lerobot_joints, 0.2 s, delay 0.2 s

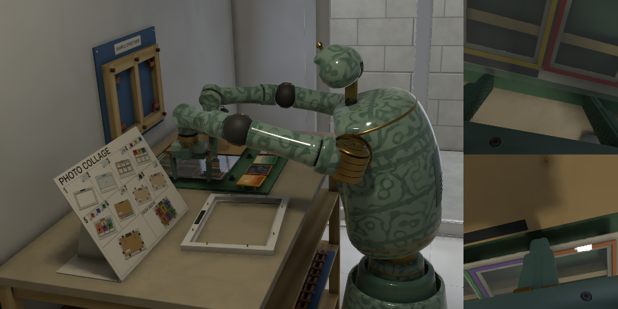R joints 114 19 -88 61 -125 116 92, 667 -143 42, 0 4 -100, -100 -1 0, 0. L joints 126 9 -115 57 -92 97 -76, 663 87 40, 1 -3 -100, -100 -3 -1, 110. Torso joints 160. Base. Camera -76 1790 791, 31 -89 -35, -95 -31 -6
{"right_j1.pos": 113.5, "right_j2.pos": 19.5, "right_j3.pos": -87.6, "right_j4.pos": 60.7, "right_j5.pos": -125.0, "right_j6.pos": 116.4, "right_j7.pos": 92.1, "right_grip.pos": 0, "left_j1.pos": 126.1, "left_j2.pos": 9.3, "left_j3.pos": -114.8, "left_j4.pos": 57.1, "left_j5.pos": -91.6, "left_j6.pos": 97.3, "left_j7.pos": -76.3, "left_grip.pos": 100, "t1.pos": 159.9, "forward.pos": 0.0, "left.pos": 0.0, "turn_left.pos": 0.0}

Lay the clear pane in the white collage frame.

{"right_j1.pos": 116.1, "right_j2.pos": 18.7, "right_j3.pos": -87.6, "right_j4.pos": 59.9, "right_j5.pos": -123.1, "right_j6.pos": 118.4, "right_j7.pos": 87.7, "right_grip.pos": 0, "left_j1.pos": 129.3, "left_j2.pos": 11.5, "left_j3.pos": -113.0, "left_j4.pos": 63.1, "left_j5.pos": -90.9, "left_j6.pos": 97.4, "left_j7.pos": -69.7, "left_grip.pos": 100, "t1.pos": 160.0, "forward.pos": 0.0, "left.pos": 0.0, "turn_left.pos": 0.0}
